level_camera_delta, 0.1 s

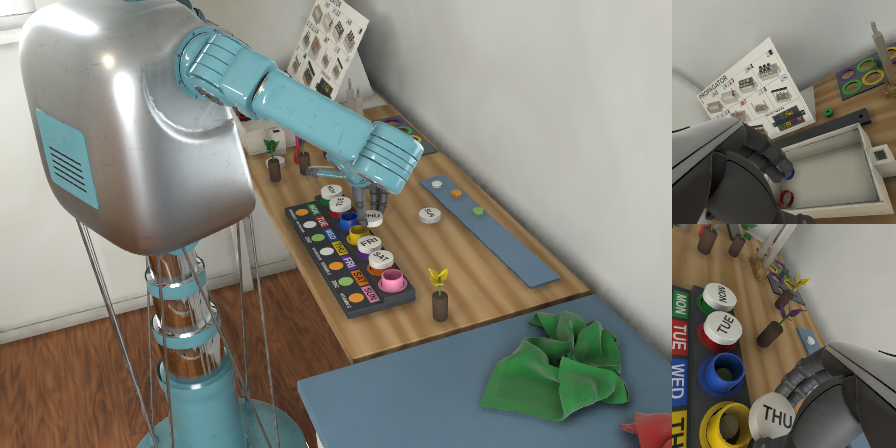R 3 898 1504, 0 100 0, 45 0 89, 44, tips 15 17 124, 21 75 125, 4 75 125. L -353 739 2036, 0 100 0, -66 0 -75, 47, tips 15 -16 125, 21 -78 126, 4 -78 126. Base. Camera 983, -4 52 85, 100 8 0

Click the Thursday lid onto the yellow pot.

R475509499500511500485t501514498i500491498m500495499 L500500500500500500499t500501500i500500500m500500500 B500500500
